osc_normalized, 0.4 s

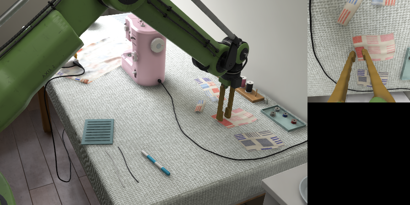R 905 225 33, 0 0 -100, 99 12 0, 21. Camera 174 -640 753, 39 76 -52, 90 -44 2

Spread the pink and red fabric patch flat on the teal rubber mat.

[-0.012, 0.001, -0.102, 0.000, 0.000, 0.000, 0.56]
